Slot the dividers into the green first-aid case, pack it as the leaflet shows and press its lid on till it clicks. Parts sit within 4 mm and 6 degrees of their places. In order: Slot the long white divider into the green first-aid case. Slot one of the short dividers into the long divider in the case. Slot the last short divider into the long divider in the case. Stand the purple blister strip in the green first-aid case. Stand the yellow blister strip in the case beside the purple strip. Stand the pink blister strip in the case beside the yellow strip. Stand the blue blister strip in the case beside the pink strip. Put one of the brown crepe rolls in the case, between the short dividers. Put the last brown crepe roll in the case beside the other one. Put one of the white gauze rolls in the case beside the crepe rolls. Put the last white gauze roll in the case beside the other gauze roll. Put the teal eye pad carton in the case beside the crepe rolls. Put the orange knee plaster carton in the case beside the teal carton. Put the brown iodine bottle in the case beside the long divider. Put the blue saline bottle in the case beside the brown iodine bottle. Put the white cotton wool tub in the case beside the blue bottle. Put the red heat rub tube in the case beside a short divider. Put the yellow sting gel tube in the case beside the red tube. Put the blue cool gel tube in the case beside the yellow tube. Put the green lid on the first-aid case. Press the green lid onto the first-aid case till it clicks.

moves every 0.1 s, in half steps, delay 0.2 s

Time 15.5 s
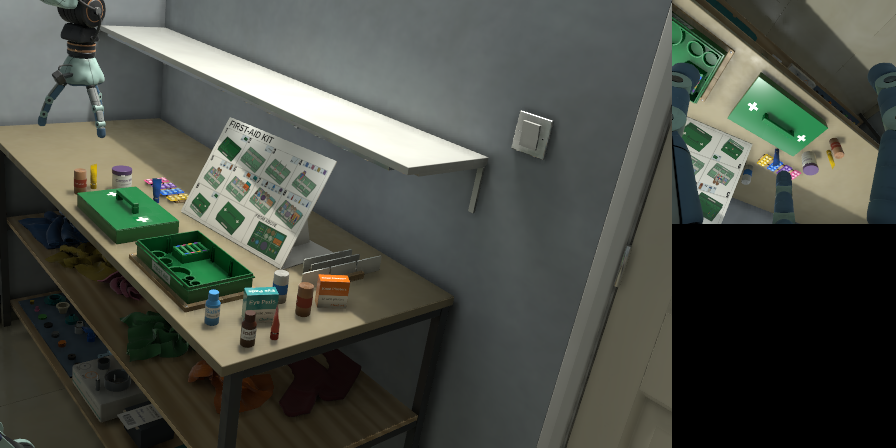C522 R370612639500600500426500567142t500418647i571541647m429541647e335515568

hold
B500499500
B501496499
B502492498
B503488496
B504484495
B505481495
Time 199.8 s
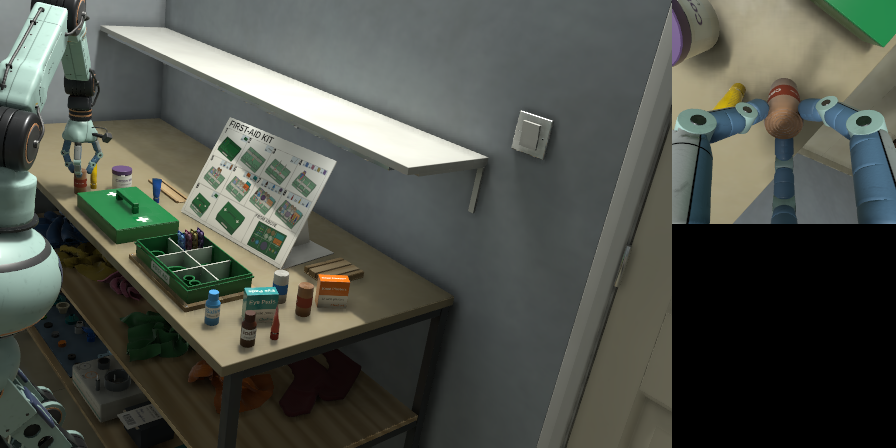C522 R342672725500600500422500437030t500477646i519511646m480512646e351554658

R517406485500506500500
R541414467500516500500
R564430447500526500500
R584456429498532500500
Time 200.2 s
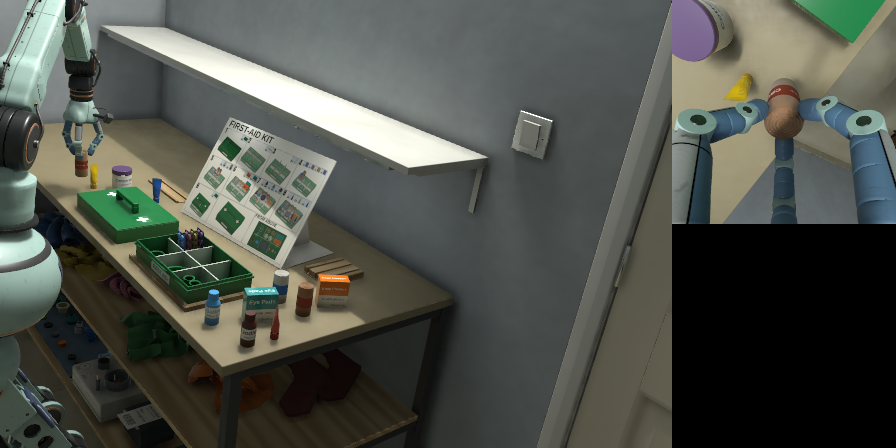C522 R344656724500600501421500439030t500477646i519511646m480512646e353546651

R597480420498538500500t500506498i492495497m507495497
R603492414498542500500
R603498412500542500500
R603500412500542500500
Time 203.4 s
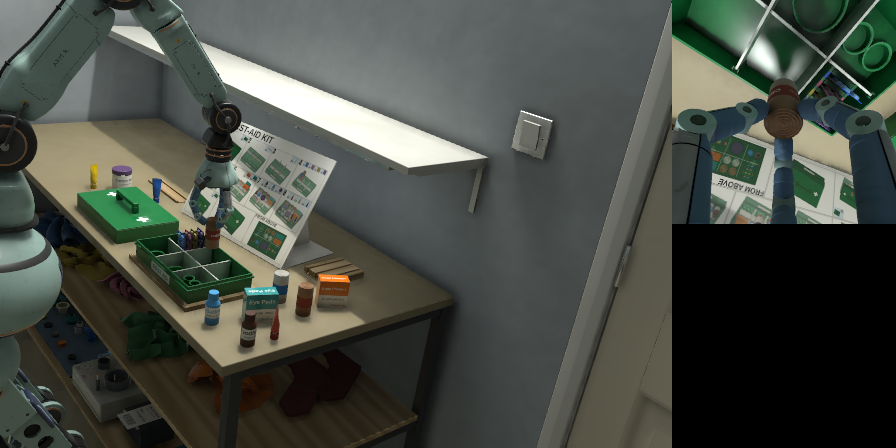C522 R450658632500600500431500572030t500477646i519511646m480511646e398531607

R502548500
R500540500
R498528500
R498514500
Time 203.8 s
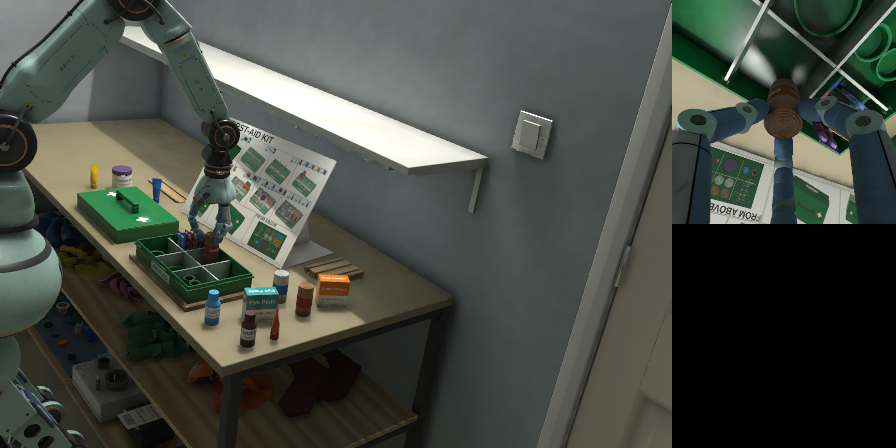C522 R450670632500600500431500572030t500477646i519511646m480511646e404537611

R500506500
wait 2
R500500500t500505499i494496498m506496498
Rt500502499i498499499m502499499
Rt500499500i501501500m499501500
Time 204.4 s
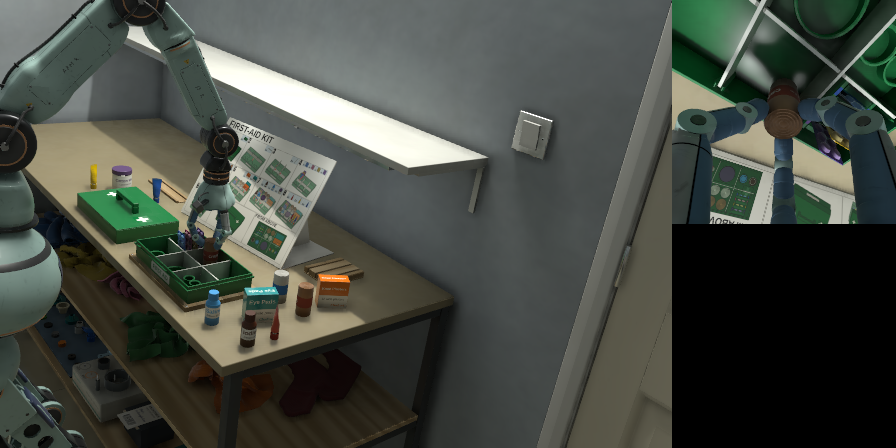C522 R450672632500600500431500572031t500476646i520511647m479512647e405538611

Rt500497500i503502500m497502500
Rt500495500i504502500m496502500
Rt500492500i508504500m493504500
Rt500494500i506503500m495503500
Rt500497500
Ri501501500
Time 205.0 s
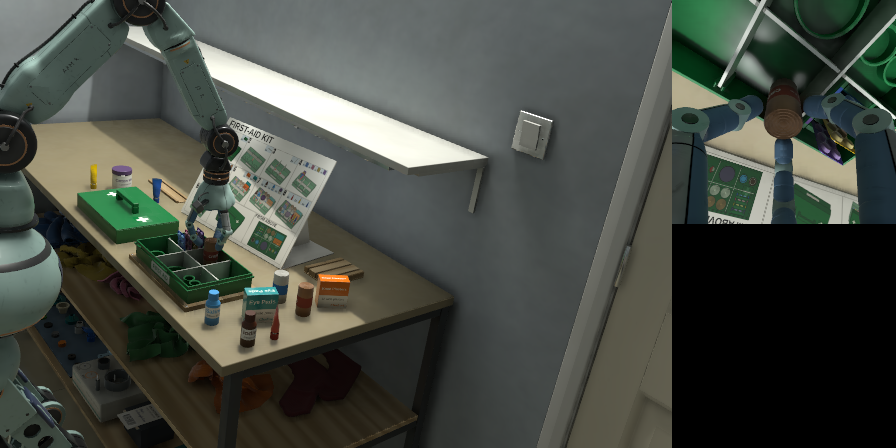C522 R450672632500600500431500572044t500469646i526514647m474515647e405538611

hold
R500496500
R502474500
R506450496
R528440478500502500500
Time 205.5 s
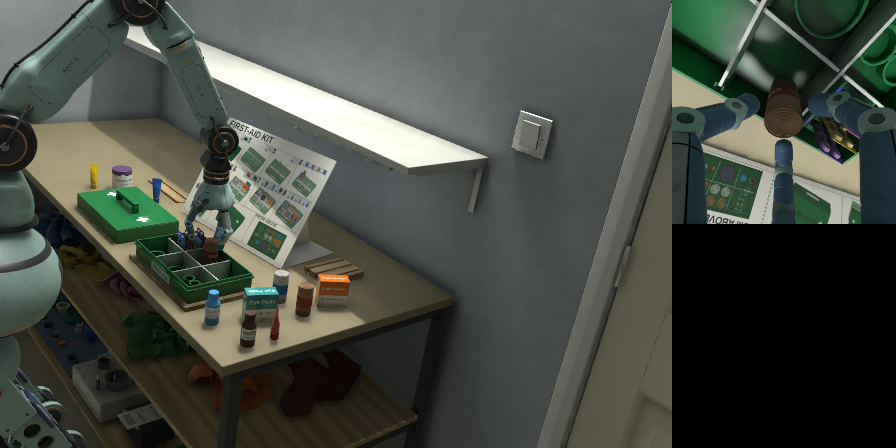C522 R450669633500600500431500572048t500468646i528516647m472516647e404537611

R555444460
R579460446500504502500
R593478437500506502500
R598494432
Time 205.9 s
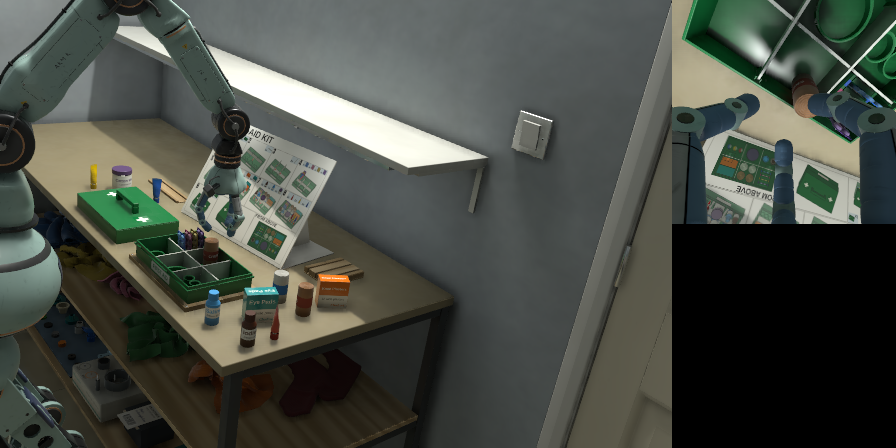C522 R461658625500600500432500573048t500468646i528516647m472516647e403534604

R602500428498504498500
R602502430498506498500
R602502430
R600504430500504500500
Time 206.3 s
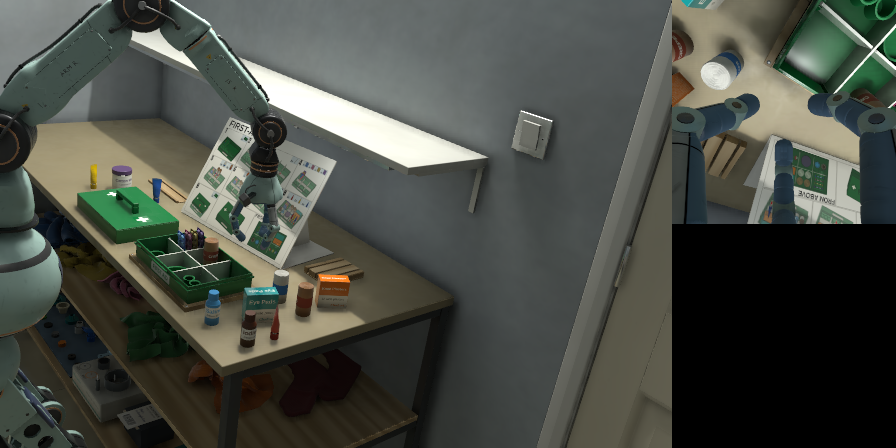C522 R480657611500600500434500575048t500468646i528516647m472516647e412539600

R596504434500506498500
R587510439
R577518446498504498500
R551528466
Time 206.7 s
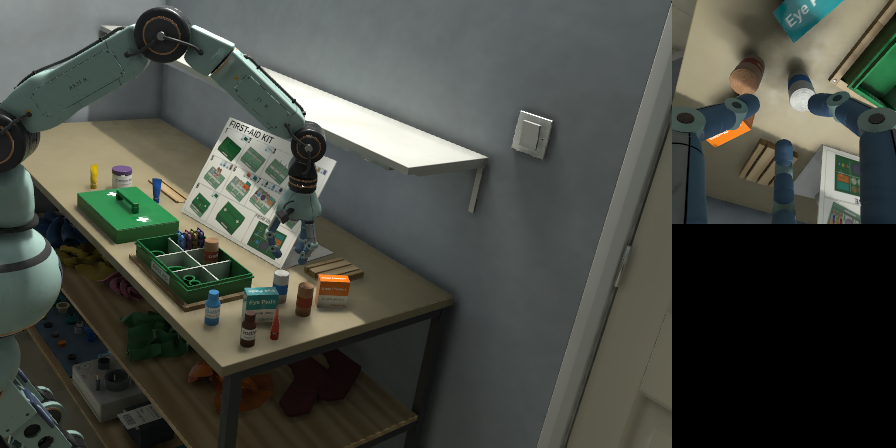C522 R501657596500600500437499578048t500468646i528516647m472516647e424551593

R525530484
R508520497
R500508500
hold
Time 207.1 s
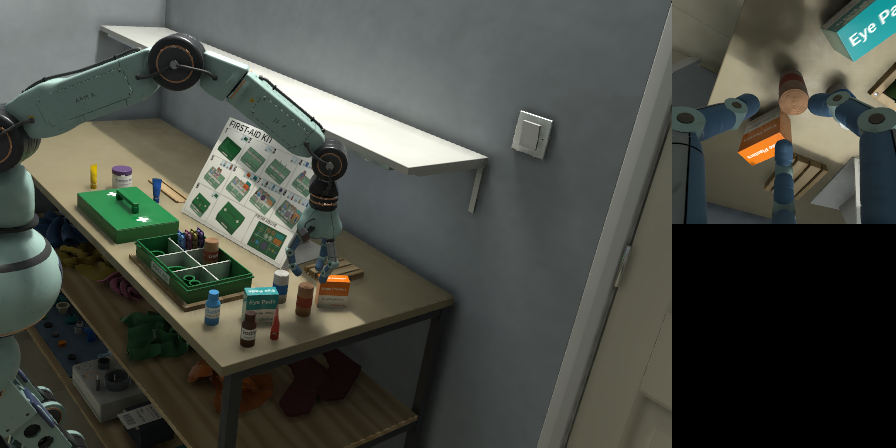C522 R511663590500600500438500579048t500468646i528516647m472516647e433562589

hold
R490496505
R481498509
R485514507
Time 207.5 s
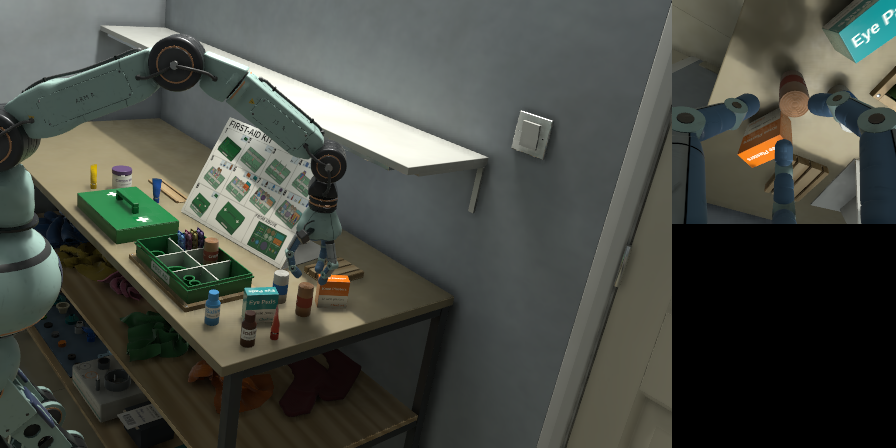C522 R510663590500600500438500579048t500468646i528516647m472516647e432561589

R494536504
R500544500
R500540500
R500522500
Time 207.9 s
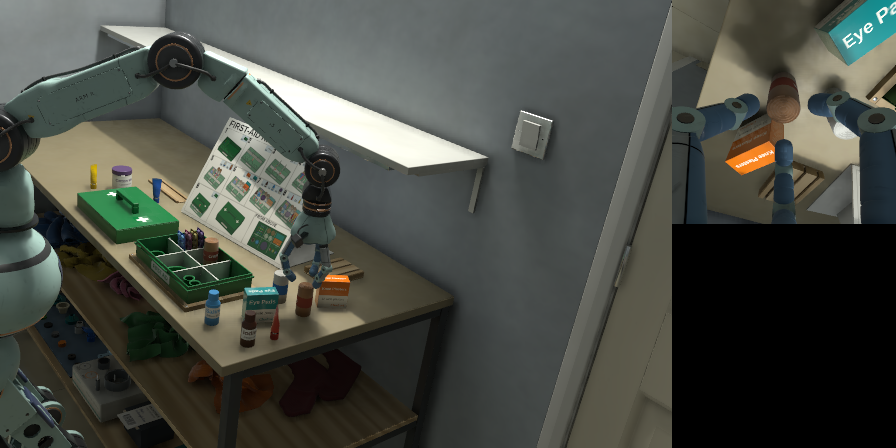C522 R508669591500600500438500579048t500468646i528516647m472516647e433563590

R500506500
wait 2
Rt500505500i495497500m504498500
hold
Rt500505500m504498500
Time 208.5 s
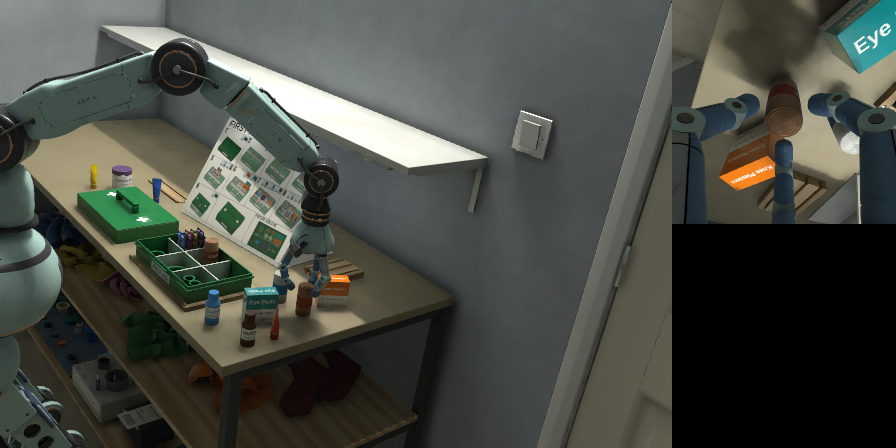C522 R508672591500600500438500579048t500468646i527516647m472516647e434564590

Rt500505500i495497500m504498500
Rt500504500i495497500m504498500
Rt500505500i495497500m504498500
Rt500505500i495497500m504497500
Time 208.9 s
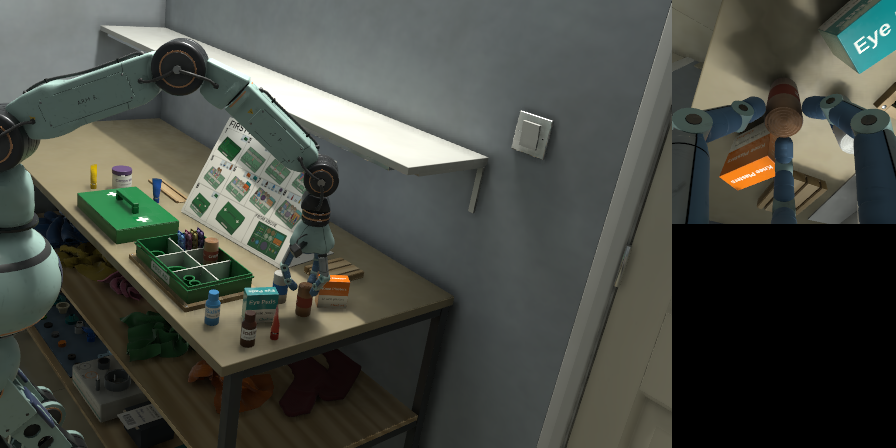C522 R508672591500600500438500579035t500475646i521512647m477513647e434564590

Rt500501499i497499498m502499499
Rt500504498i493496496m506496497
Rt500506497i490494495m509495496
Rt500506498i493495497m507496497
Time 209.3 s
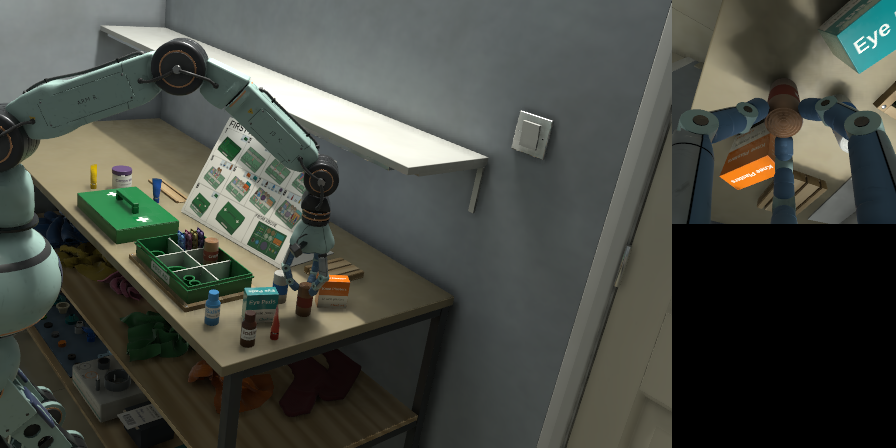C522 R508672591500600500438500579031t500476647i519511647m479512647e434564590

Rt500504498i495497498m506498498
hold
hold
R500474500
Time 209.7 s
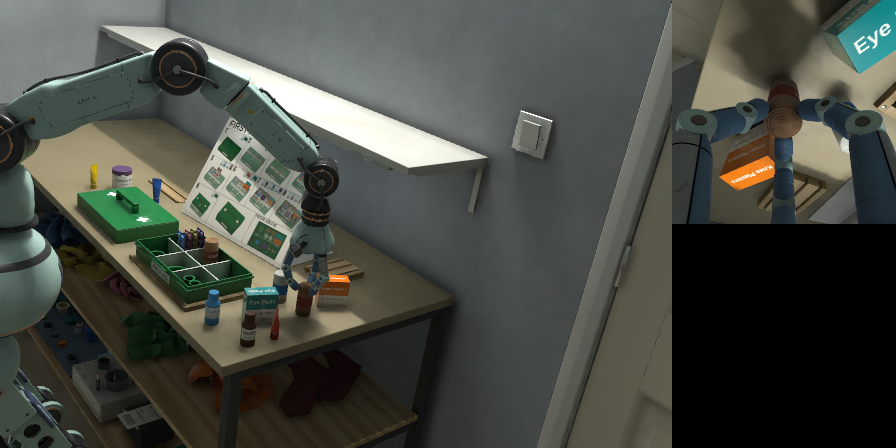C522 R508672591500600500438500579030t500477646i519511646m479512646e434564590

R500448500
R494426504
R483414511
R460418525
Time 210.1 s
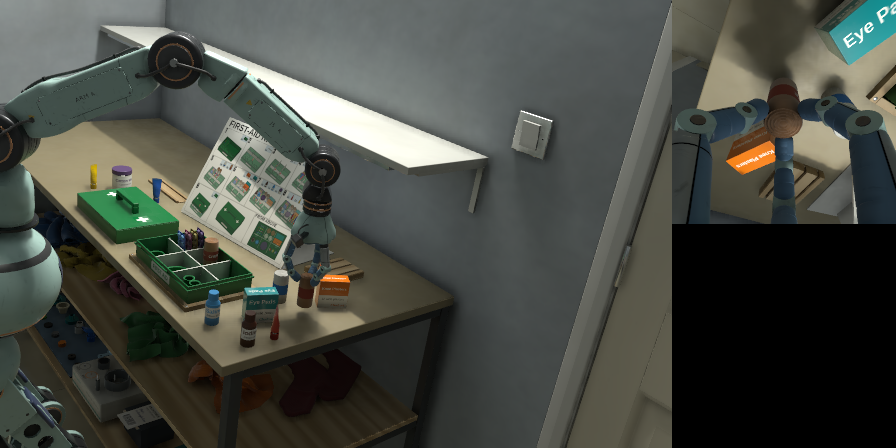C522 R507662591500600500438500579030t500477646i519511646m479512646e431559590

R438432541
R417456554
R405478563502500500500t500505498i493495497m507496497
R398490566t500504499i494496498m506496498
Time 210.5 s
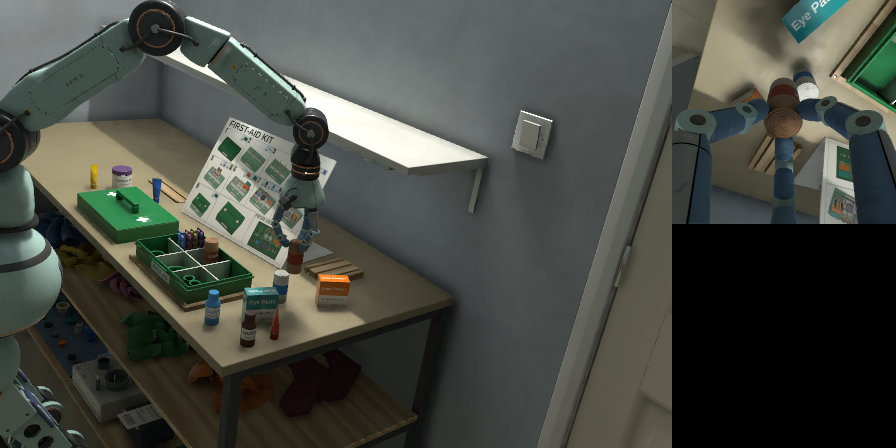C522 R497648598501600500438501579030t500477646i519511646m479512646e422548592

R396496566t500505498i493496497m507496497
R398500566t500506498i492495497
R405504563500500500500m508496497
R413512557
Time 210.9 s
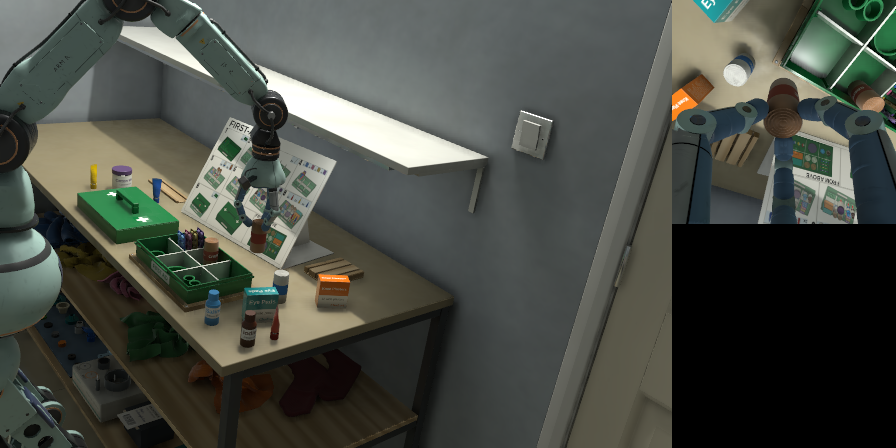C522 R473646614502600500438501579030t500477646i519511647m480512646e404532599

R424520548t500505498i493496497m506496497
R453528530t500506498i492495497m507496497
R479532514t500505498i493496497
R494522504t500504499i494497498m505497498
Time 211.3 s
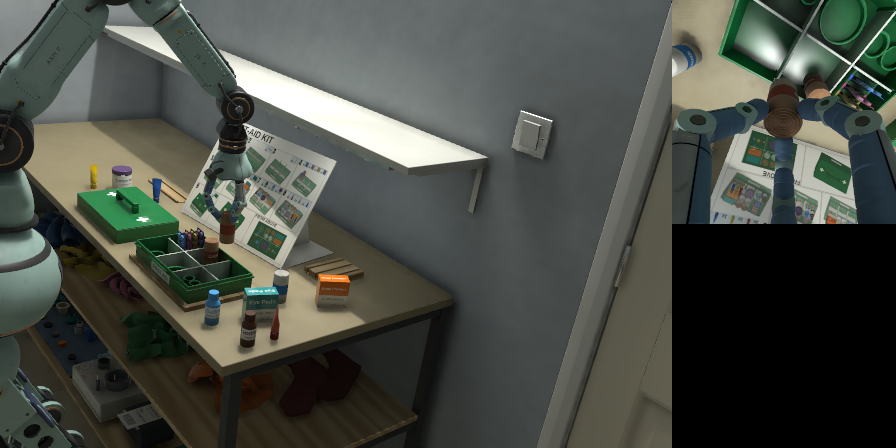C522 R457650624502600500438501579030t500477646i519511647m480511646e397529602

hold
R500500500
hold
hold
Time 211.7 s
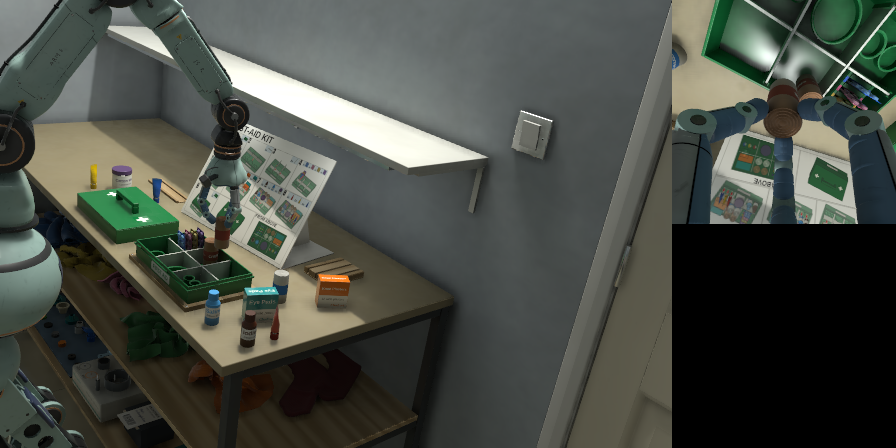C522 R456653625502600500438501579030t500476646i519511647m479511646e398530603

R500504500498500502500
R498508500498500504500
R500522500
R500536500
R500544500
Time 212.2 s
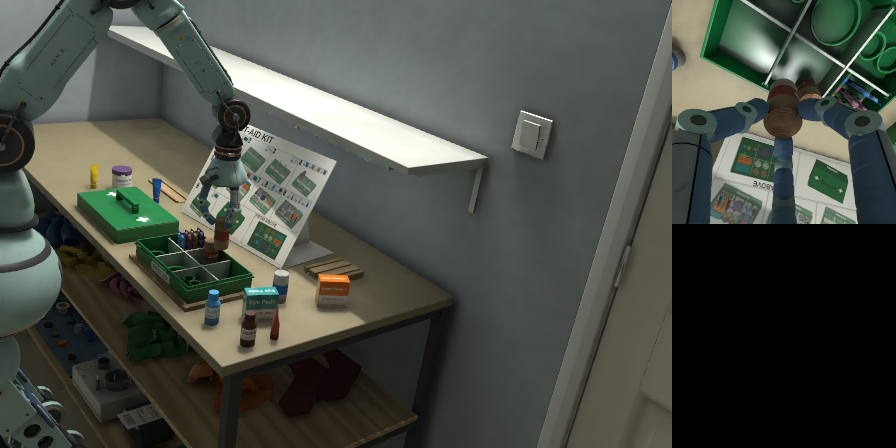C522 R456655625500600499438500579030t500476646i519511647m479511646e400531604

R500544500
R498544500
R498542500
R500534500
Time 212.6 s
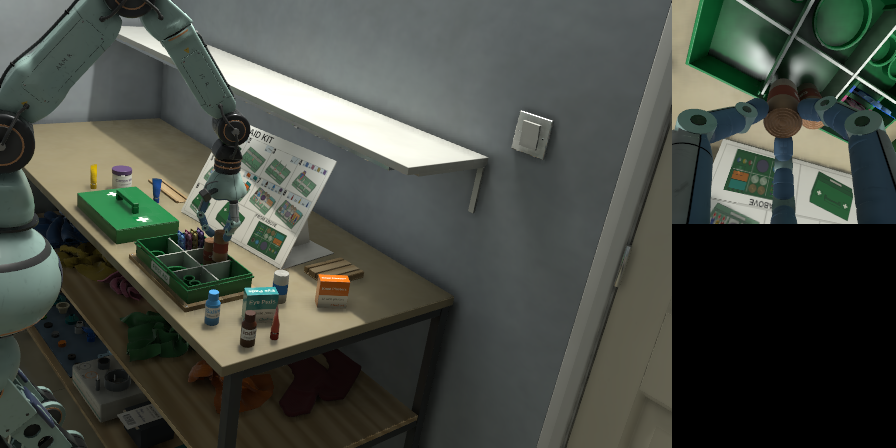C522 R456663625500600499438500579030t500476646i519511647m479511646e404535606

R500524500
R500512500
R500504500i495496497
hold
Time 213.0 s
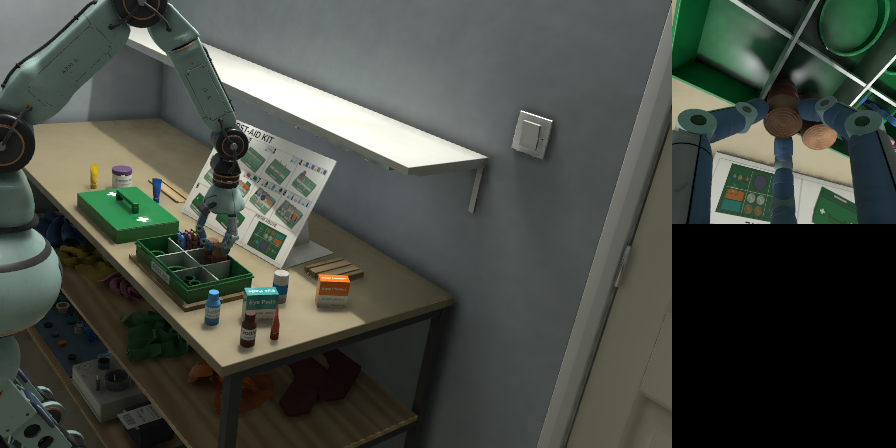C522 R456671625500600499438500579030t500476646i519511647m479511646e408539608

hold
Rt500502499i497498499m503499499
Rt500501500i500500501m500500501
Rt500498500i502501500m498501500
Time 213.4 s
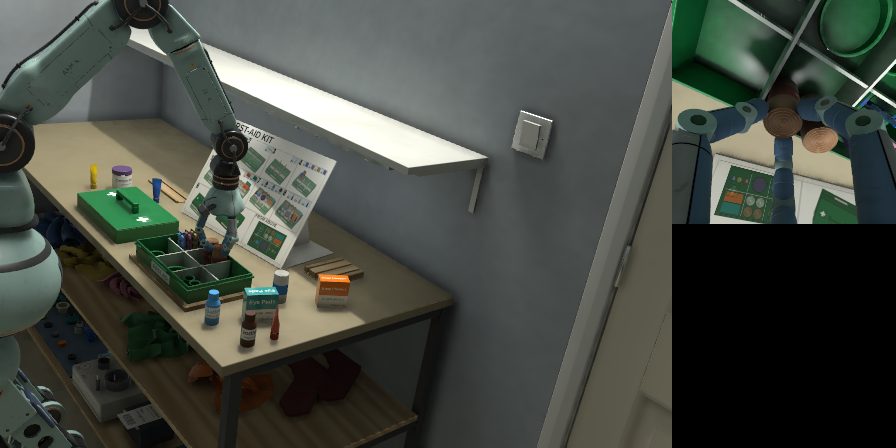C522 R456671625500600499438500579030t500476646i519510646m479511646e408539608

Rt500496500i503502500m496502500
Rt500491500i509506500m492504500
Ri508505500m494504500
Rt500496500
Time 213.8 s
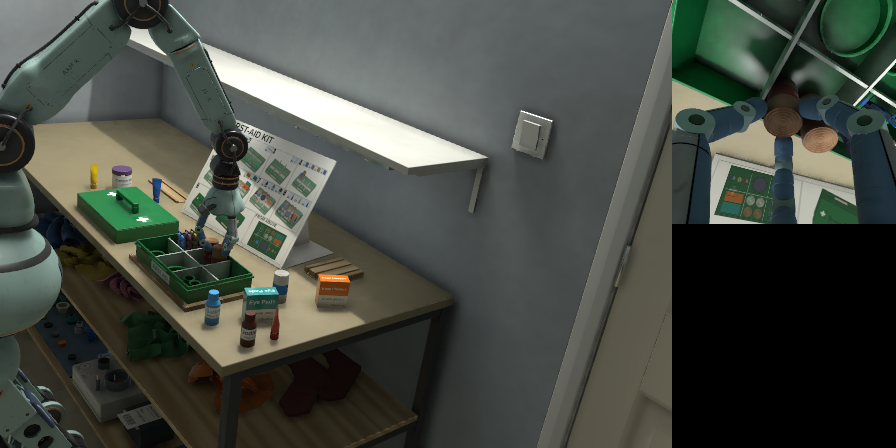C522 R456671625500600499438500579035t500474647i521511647m478513647e408539608

Ri502501500
hold
hold
R500486500
R500460502
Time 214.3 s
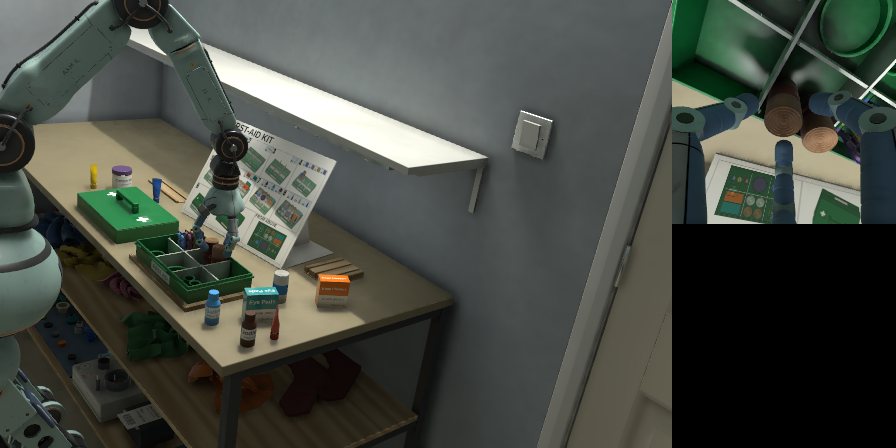C522 R456671625500600499438500579050t500467647i529516647m472516647e408539608

R494444522498498496500
R486438553497494492500
R475450584493488487500
R469470608491486483500
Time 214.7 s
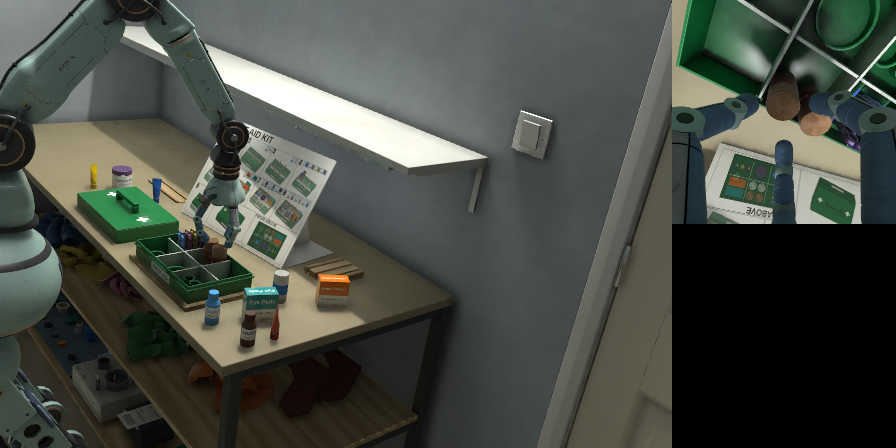C522 R455662628502600499437502578050t500467647i529516647m472516647e400533608

R466490618491484483500
R466498622491484483500
R462500625491484481500
R460500621491484481500
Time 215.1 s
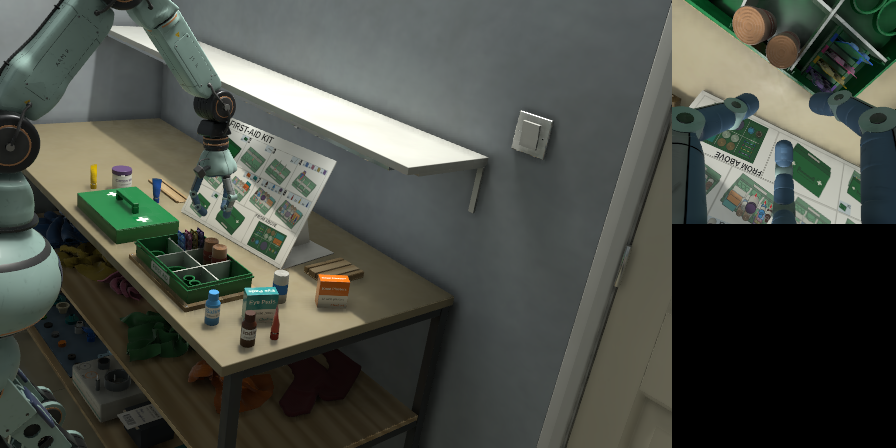C522 R449656651515599492430516570050t500467647i529516647m472516647e393533619

R456500621491484483500
R452500619491484483500
R448498618491484483500
R446498616493484483500
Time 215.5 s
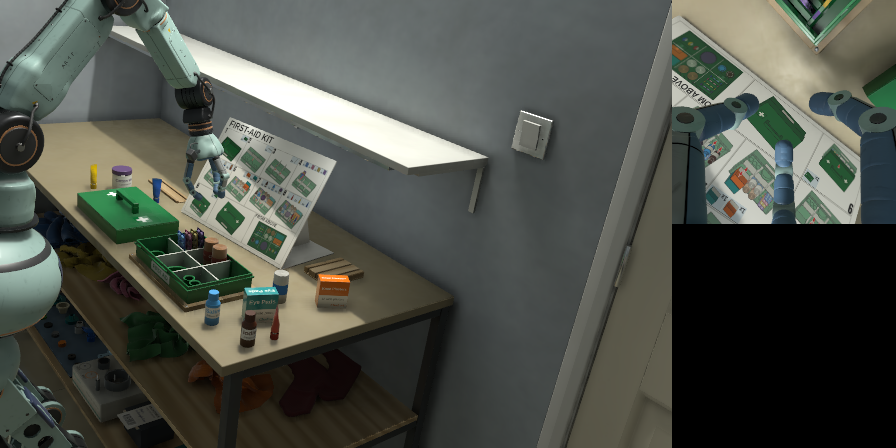C522 R440656678529595488426531560050t500467647i529516647m472516647e387539633

R443496614493484483500
R441496612491486483500
R439496611491486483500
R437496609491486483500
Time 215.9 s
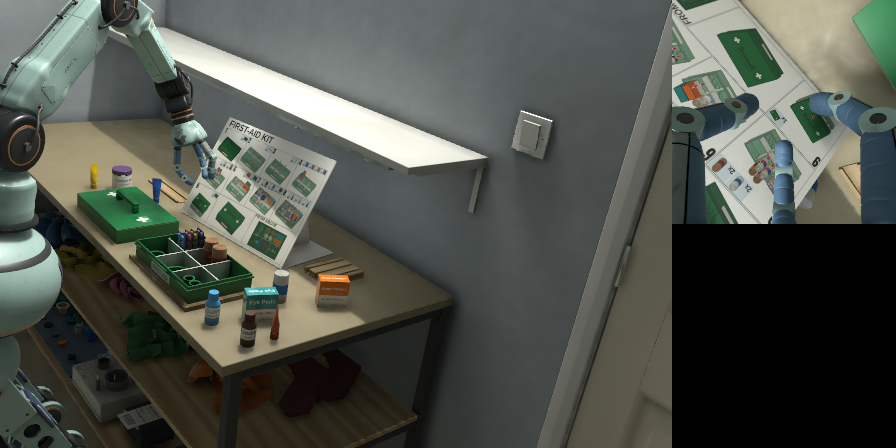C522 R428655703543589486424544548050t500467647i529516647m472516647e379549648

R435494607491484483500
R437494607493484485500
R453500607497486490500
R480510599502488498500
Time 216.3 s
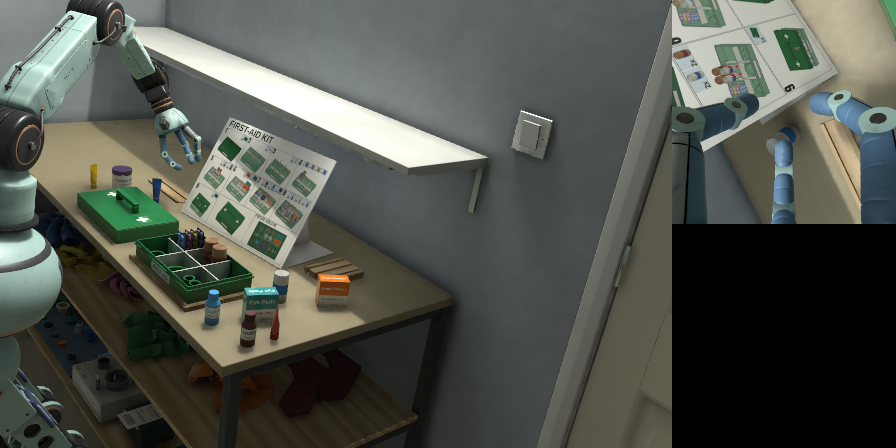C522 R415653727555582484426556537050t500467647i529516647m472516647e368565662

R520520570509490511500
R560526529516494521500
R582526499520498528500
R586526485522500530500
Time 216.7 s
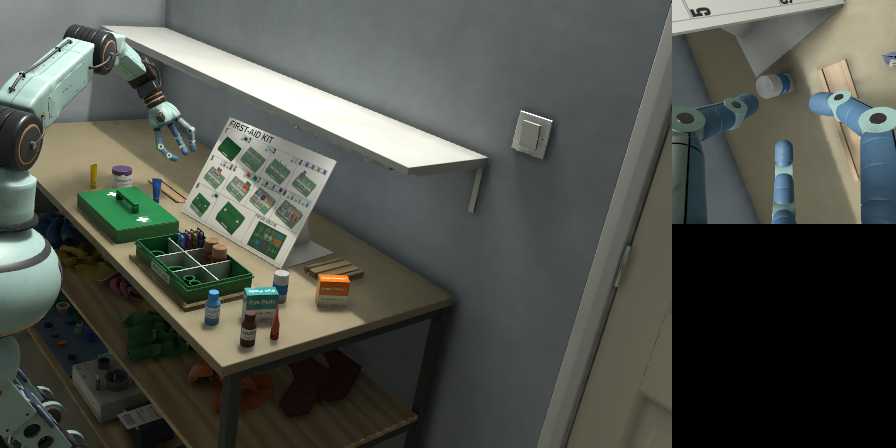C522 R413656745553584491422553532050t500467647i529516647m472516647e370579668

R571528486518500524500
R549532490511500517500
R527526494505500510500
R512512497504500504500
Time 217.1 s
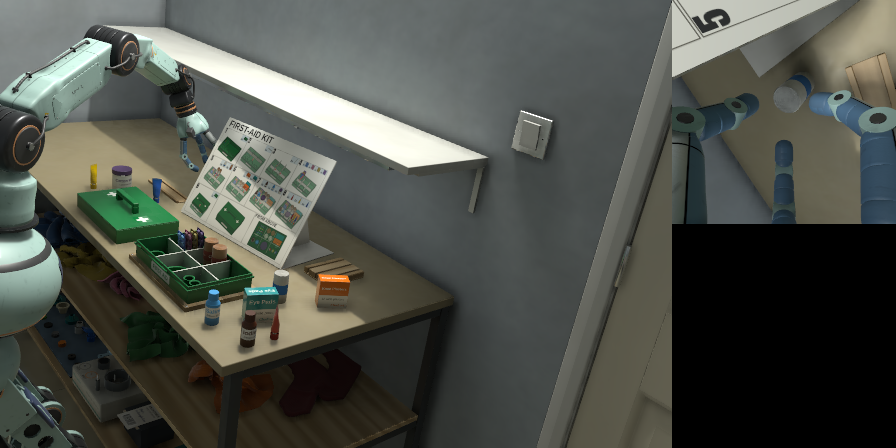C522 R428661743538592502414535537050t500467647i529516647m472516647e380576664

hold
hold
hold
R496500506
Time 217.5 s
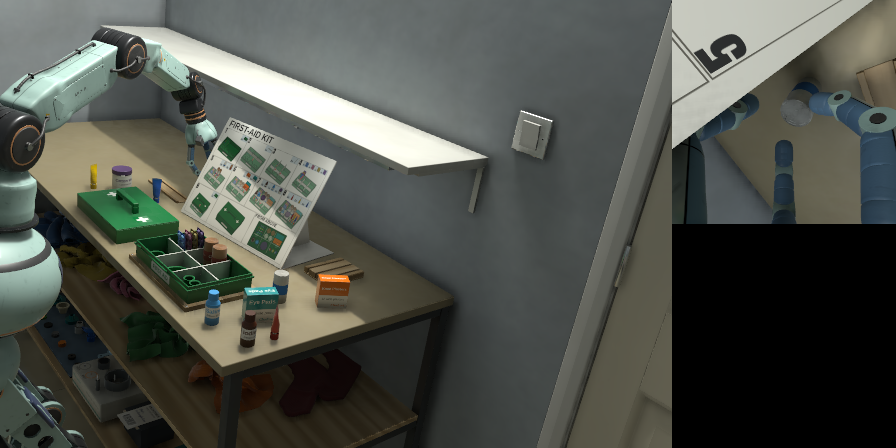C522 R431665743534594505412530538050t500467647i529516647m472516647e383576663

R491502509500498498500
R493518507
R498536502
R500544500
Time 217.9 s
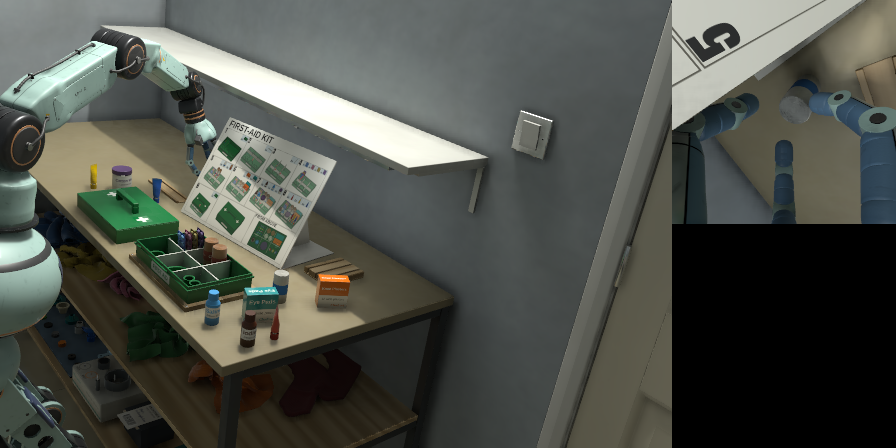C522 R430665744535594505412530538050t500467647i529516647m472516647e383578664

R500538500
R500522500
hold
hold
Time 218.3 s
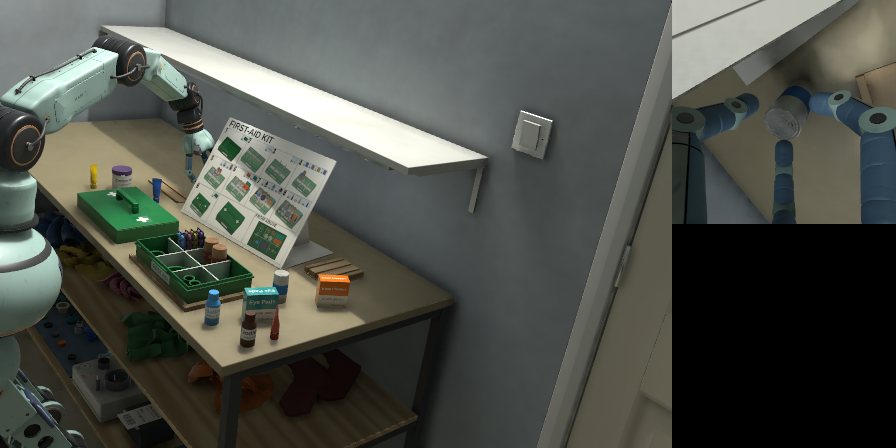C522 R430674744535594505412530537050t500467647i529516647m472516647e383582665

Rt500505500i495497500m504497500
R500502500
Rt500505500i495497500m504497500
Rt500505500i495497500m505498500
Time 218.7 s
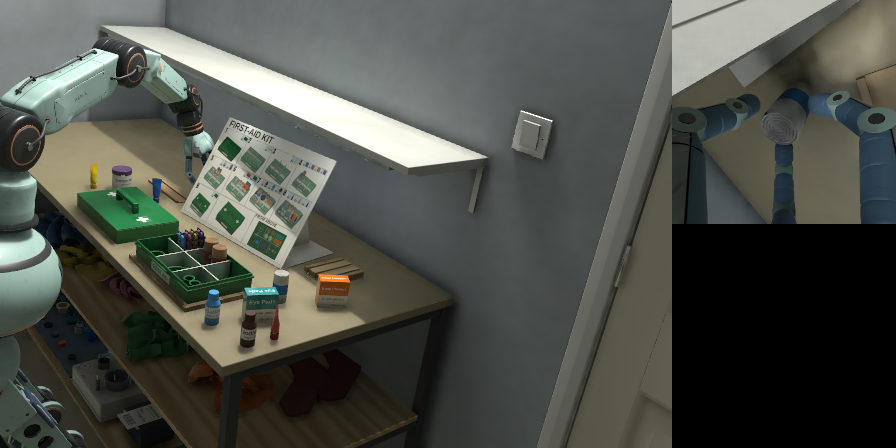C522 R430674744535594505412530538045t500470647i527515647m473515647e383582665

Rt500505500i495497500m505498500
Rt500505500i495497500m505498500
Rt500501500i498500500m505497500
Rt500503499i495498498m503498499
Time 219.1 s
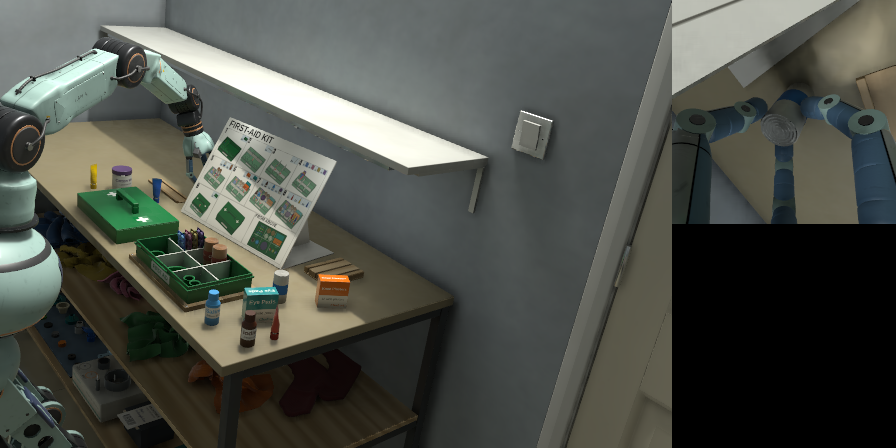C522 R430674744535594505412530538033t500476647i521512647m479513647e383582665

Rt500506498i491495496m507496497
Ri493496497m506497497
Rt500505498
hold
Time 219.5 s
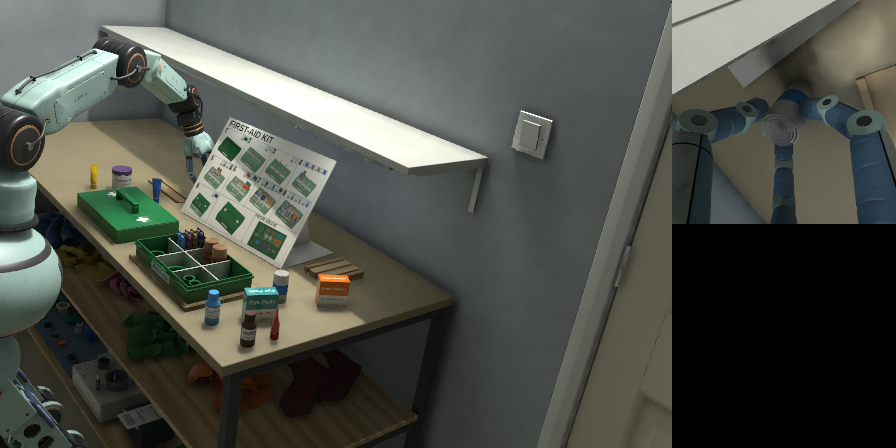C522 R430674744535594505412530537031t500477647i521512647m479512647e383582665

hold
R488476497
R472450496
R450436494
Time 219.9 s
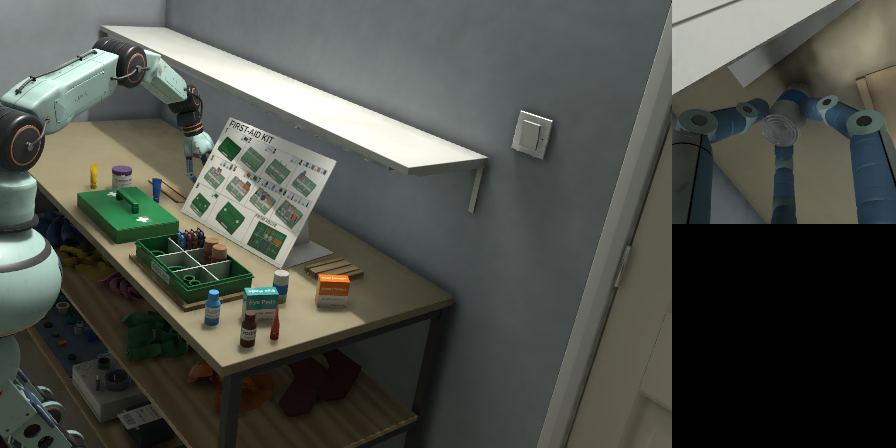C522 R429673744535594505412530538031t500477647i521512647m479512647e383581665

R435438491
R429434486500502502500
R429434480500506504500i493495497m507496497
R439434459504518506500t500505498i492495496m508496496
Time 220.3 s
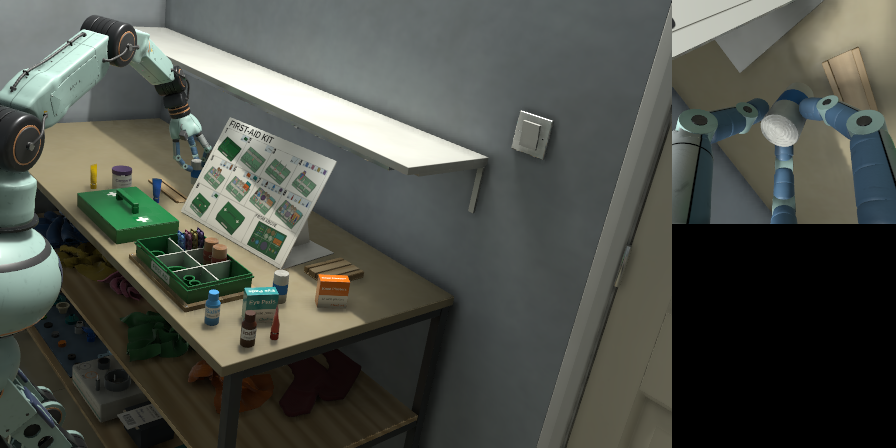C522 R416659742535594505413530538031t500477647i521512647m479512647e376566661

R455440434505534510500t500506498i491494496
R484454404509554515500
R515474387509568517500i491495496m508496497
R536488379507576519500
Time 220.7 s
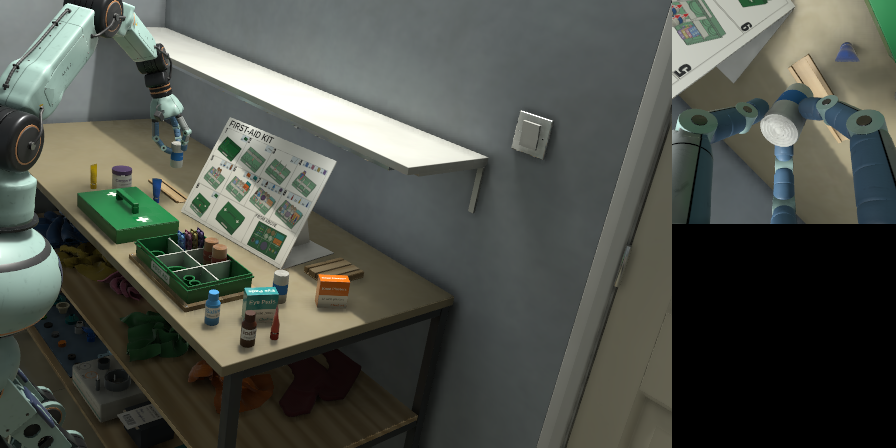C522 R406647731530595503420524555031t500477647i521511647m480512646e372553654

R546498375505578518500
R550500374503580516500
R552500374501582514500
R550500376499580514500
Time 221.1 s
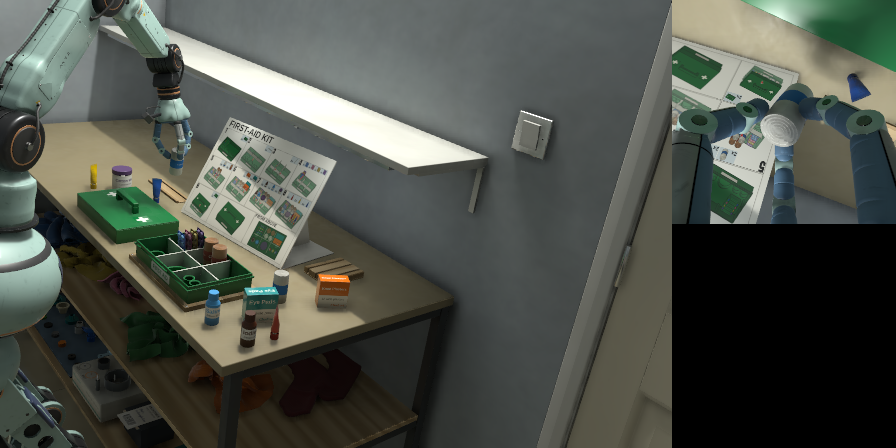C522 R415645701515599495467510594031t500477647i520511647m480512646e379537636

R550500374495580512500
R550500376491580509500
R550500376487580509500
R550500374485580507500
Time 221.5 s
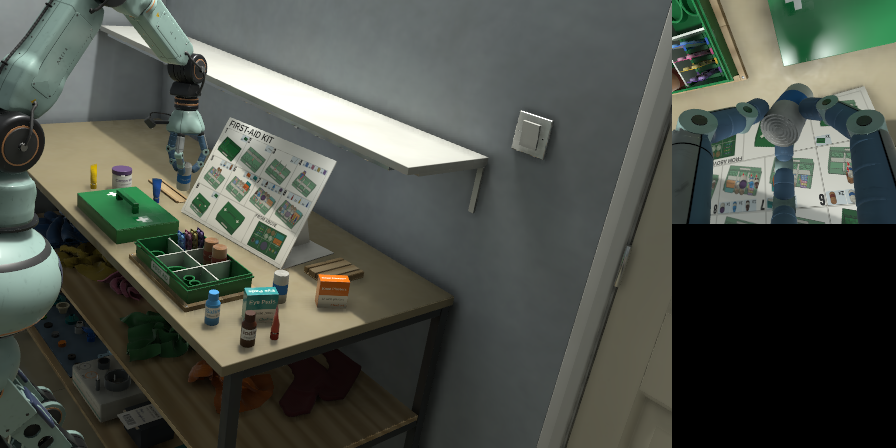C522 R424645677503599489517511598031t500477647i520511647m480512646e383533626

R550500376484576505500
R548502379482574503500
R545508385480572500500
R540518399480564500500
